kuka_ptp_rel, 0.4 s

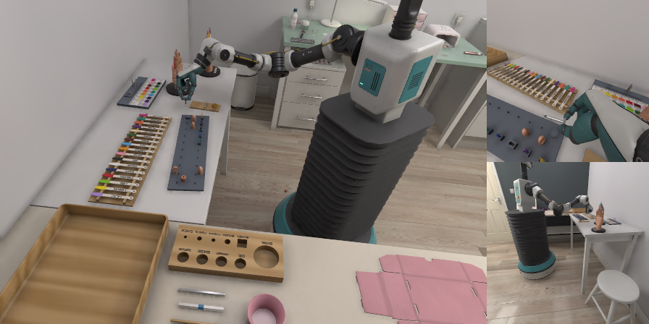R joints 27 51 92 57 -64 38, 583 -461 873, 24 47 -85, 90 -44 0, 2, tips 15 35 124, 16 59 125, 7 45 63, -10 43 56, -22 41 51. Torso joints 246. Base. Camera 1001 569 1516, -44 -61 -66, -85 52 8

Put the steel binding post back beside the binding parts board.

PTP_REL {A1 -2.02, A2 2.51, A3 -9.11, A4 10.33, A5 7.18, A6 -9.03}
GRIP(0.2)
